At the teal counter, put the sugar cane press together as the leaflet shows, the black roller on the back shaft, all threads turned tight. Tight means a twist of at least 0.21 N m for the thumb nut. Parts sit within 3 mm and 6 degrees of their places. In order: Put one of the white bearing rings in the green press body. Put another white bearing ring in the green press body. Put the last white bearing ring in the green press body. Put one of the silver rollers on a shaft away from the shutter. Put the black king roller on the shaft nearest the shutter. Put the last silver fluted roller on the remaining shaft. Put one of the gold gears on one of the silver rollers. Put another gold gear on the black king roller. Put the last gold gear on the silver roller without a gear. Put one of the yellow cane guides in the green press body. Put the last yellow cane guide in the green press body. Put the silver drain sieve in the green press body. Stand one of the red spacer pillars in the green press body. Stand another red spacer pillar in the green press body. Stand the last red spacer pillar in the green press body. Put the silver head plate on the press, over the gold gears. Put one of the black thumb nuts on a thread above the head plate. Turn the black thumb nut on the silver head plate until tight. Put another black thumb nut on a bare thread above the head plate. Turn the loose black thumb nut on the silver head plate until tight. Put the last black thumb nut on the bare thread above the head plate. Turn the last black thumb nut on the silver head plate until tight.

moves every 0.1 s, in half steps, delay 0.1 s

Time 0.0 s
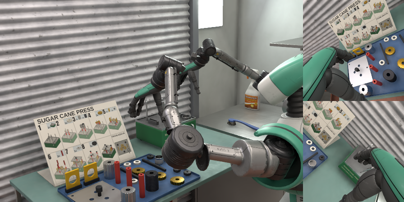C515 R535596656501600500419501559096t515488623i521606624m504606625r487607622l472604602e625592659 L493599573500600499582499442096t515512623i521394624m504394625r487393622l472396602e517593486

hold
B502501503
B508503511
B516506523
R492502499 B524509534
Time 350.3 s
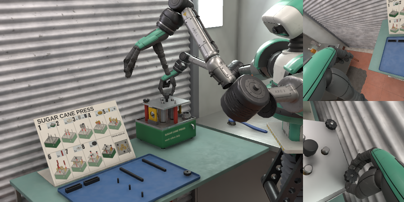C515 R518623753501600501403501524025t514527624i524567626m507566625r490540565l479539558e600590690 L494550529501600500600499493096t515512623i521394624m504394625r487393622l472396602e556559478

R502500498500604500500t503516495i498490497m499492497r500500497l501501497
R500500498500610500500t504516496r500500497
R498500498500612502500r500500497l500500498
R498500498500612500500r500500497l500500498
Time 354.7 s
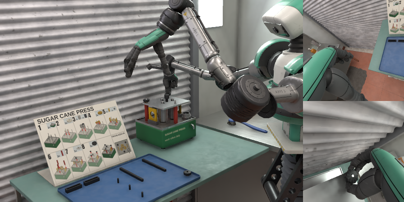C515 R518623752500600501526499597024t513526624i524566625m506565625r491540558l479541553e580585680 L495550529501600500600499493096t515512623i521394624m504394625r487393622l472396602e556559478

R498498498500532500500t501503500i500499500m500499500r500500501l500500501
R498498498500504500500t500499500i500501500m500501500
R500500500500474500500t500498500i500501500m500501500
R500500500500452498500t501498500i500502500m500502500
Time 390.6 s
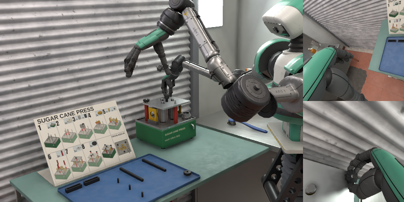C515 R517624752500600501463499593021t507528623i525564625m507566625r490541557l478541552e598595686 L495550529501600500600499493096t515512623i521394624m504394625r487393622l472396602e556559478

R500500498500520500500
Rt517532487i496486495r500502499
hold
hold
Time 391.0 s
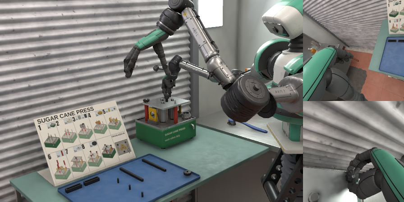C515 R517624752500600501473499596022t509528623i525564625m506567626r490542556l478542551e596595685 L494550529501600500600499493096t515512623i521394624m504394625r487393622l472396602e556559478

Rt508517495i498493497m500490496
Rt499500500i501500500m500499500r500499500
R502498502t499499500i500501500m500501500
Rt499499500i500501500m500501500
Rt500499500i500502500m500502500
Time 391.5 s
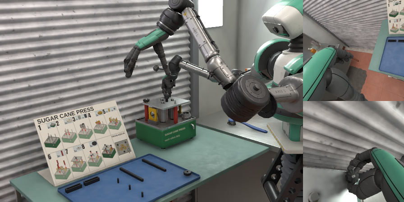C515 R517624752500600501473499596026t509526624i526565625m506568626r490542556l478542551e596595685 L494550529501600500600499493096t515512623i521394624m504394625r487393622l472396602e556559478

Rt500498500i500502500m500502500
Rt503492500i499508500m500507500r500498502l500499503
Rt505493500i498509500m500505499r500499506
Rt505496500i498506500r499500505l501498506
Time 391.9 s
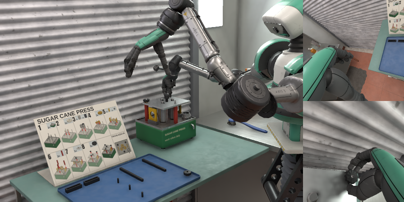C515 R517624752500600501474499596038t511520624i525573625m506574626r491540558l478541553e596595685 L495550529501600500600499493096t515512623i521394624m504394625r487393622l472396602e556559478

Ri499501500r500500504
Rr500500502l500500503
Rr500500502l500500502
R500498498m500499500r500500502l500500502
Rt501500500r500500502
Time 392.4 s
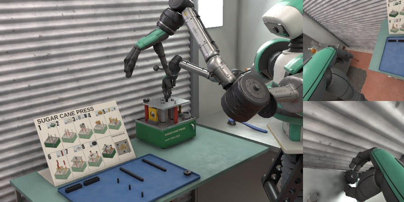C515 R517624752500600501474499596040t514519624i524574625m506574625r490541563l478540558e596595685 L495550529501600500600499493096t515512623i521394624m504394625r487393622l472396602e556559478

R500486500r500500502
R500468500r500500502
R500442500
R500420500
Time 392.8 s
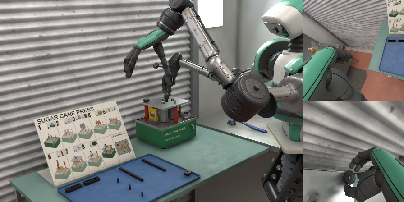C515 R517618752500600501474499596039t515519624i524574625m506574625r490540566l479540559e595593686 L495550529501600500600499493096t515512623i521394624m504394625r487393622l472396602e556559478

R500404500
R500400498
R500414498
R500436500
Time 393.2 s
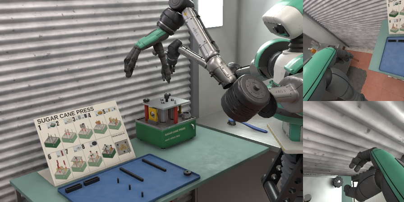C515 R517599752500600501474499596039t515519624i524574625m506573625r490540566l479540559e590585687 L495550529501600500600499493096t515512623i521394624m504394625r487393622l472396602e556559478

R502460502
hold
R500496500
hold
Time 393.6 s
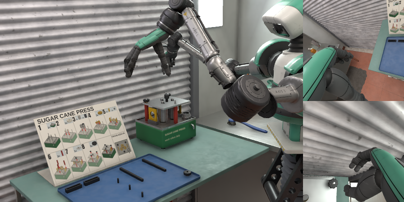C515 R517594752500600501474499597039t515519624i524574625m506573625r490540566l479540559e589583687 L495550529501600500600499493096t515512623i521394624m504394625r487393622l472396602e556559478

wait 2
R497498494500496500500
R485494482500486498500e500494502
R469488463499474496500e498490502
R455482443501458494500e492488501
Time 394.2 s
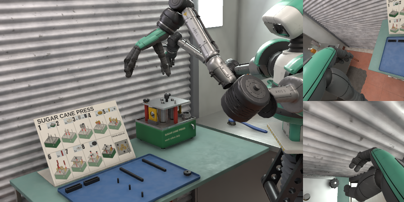C515 R515593750501600501468500595039t515519624i524574625m506573625r490540566l479540559e589581687 L495550529501600500600499493096t515512623i521394624m504394625r487393622l472396602e556559478

R441478419503444491500e491490497
R433474396504428489500e489486498
R429476373504416487500e485484497
R431480352505404485500e485482497
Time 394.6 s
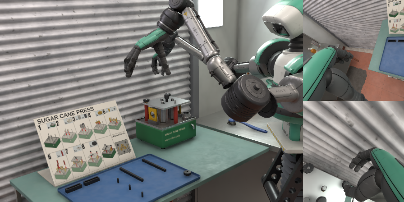C515 R503589732508600505432502573039t515519624i524574625m506573625r490540566l479540559e587579687 L495550529501600500600499493096t515512623i521394624m504394625r487393622l472396602e556559478

R440484334509394482500e485480497
R454492319511384480500e487478496
R470502308511378480500e487478496
R489514303509372480500e487476496
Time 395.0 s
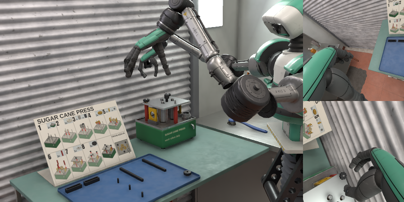C515 R492587699512597520401511508039t515519624i524574625m506573625r490540566l479540559e584575686 L495550529501600500600499493096t515512623i521394624m504394625r487393622l472396602e556559478

R512524303507370481500e487476496
R533532311504372479500e489474496
R554538322498376480500e493478497
R571542339493380481500e491476497
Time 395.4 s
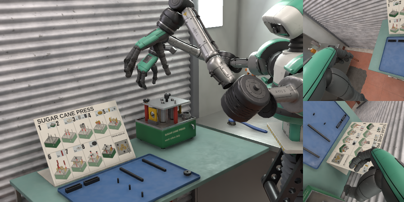C515 R495592661502594533433526430039t515519624i524574625m506574625r490540566l479540559e582570685 L495550529501600500600499493096t515512623i521394624m504394625r487393622l472396602e556559478

R584544357486388480500e496482499
R590542376482400481500e496482499
R591536394478412481500e496478499
R588532413476424482500e498484498
